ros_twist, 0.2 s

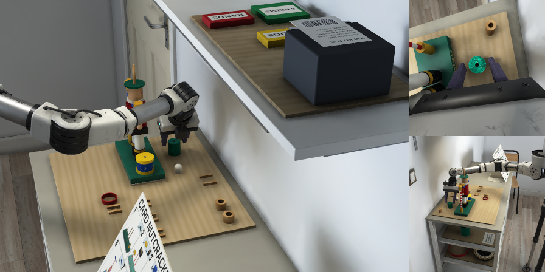R 837 33 57, 0 50 -87, 100 -2 -1, 52. Base. Camera 351 -1685 1044, 28 83 -48, 95 -32 -1

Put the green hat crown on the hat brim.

twist: {linear: {x: -0.001, y: 0.001, z: -0.055}, angular: {x: 0.00, y: 0.00, z: 0.00}}
gripper: {position: 0.052}
cmd_vel: {linear: {x: 0.000, y: 0.000}, angular: {z: 0.00}}
